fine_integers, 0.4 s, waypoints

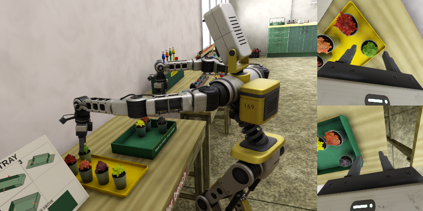R 520 62 962, 0 0 -100, 40 -91 0, 50. L 484 625 908, 9 15 -98, 86 -51 0, 77. Base. Camera -554 1007 1454, 72 -61 -35, -67 -74 -9
52042,6152,96155,30716,6489,5,4969,48366,62537,90820,-26503,-15015,-2310,7670,0,0,0

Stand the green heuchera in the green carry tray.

52020,6153,96194,30704,6407,16,4969,48218,62671,85620,-26556,-14911,-2294,7070,-4,-2,0
